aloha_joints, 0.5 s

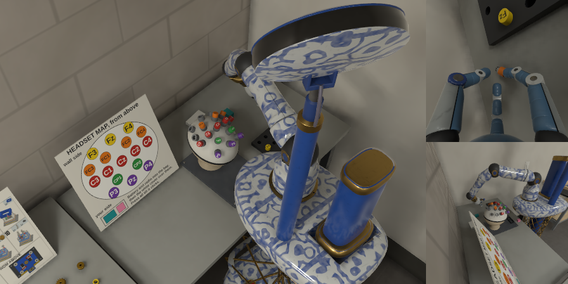R joints 11 73 -12 69 -34 59 -37, 496 -312 791, -39 -56 -73, 57 47 -67, 27, tips 0 -22 147, 18 11 147, -19 11 146. Torso joints 575. Base. Camera -493 748 2331, 49 -37 -79, -61 -79 -1
[0.192, 1.270, -0.208, 1.207, -0.595, 1.037, -0.638, 0.19, 0.000, -0.022, 0.147, 0.018, 0.011, 0.147, -0.019, 0.011, 0.146, 0.575, 0.000, 0.000, 0.000]

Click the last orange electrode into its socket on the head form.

[0.038, 1.413, -0.296, 1.157, -0.755, 1.138, -0.677, 0.19, 0.000, -0.022, 0.147, 0.019, 0.011, 0.147, -0.019, 0.011, 0.147, 0.575, 0.000, 0.000, 0.000]
